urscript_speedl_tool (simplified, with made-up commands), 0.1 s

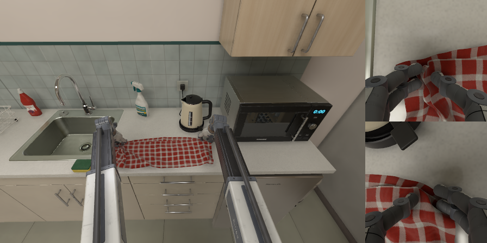R 144 738 718, -16 92 36, 99 17 0, 22, tips 0 -19 145, 12 18 147, -12 22 146. L -389 741 683, -1 95 32, 100 1 2, 11, tips 0 15 145, 12 -13 147, -12 -13 146. Camera 763, 0 63 77, 100 0 0

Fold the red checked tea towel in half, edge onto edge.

right: speedl(in_tool([0.000, 0.000, 0.000, 0.00, 0.00, 0.00]), a=5)
right: rq_move(210)
right: set_thumb([0.000, 0.000, 0.000])
right: set_index([0.000, 0.000, 0.000])
right: set_middle([0.000, 0.000, 0.000])
left: speedl(in_tool([-0.001, 0.015, -0.001, -0.23, -0.01, -0.08]), a=5)
left: rq_move(208)
left: set_thumb([0.000, 0.026, -0.001])
left: set_index([0.000, -0.023, 0.000])
left: set_middle([0.000, -0.028, -0.002])
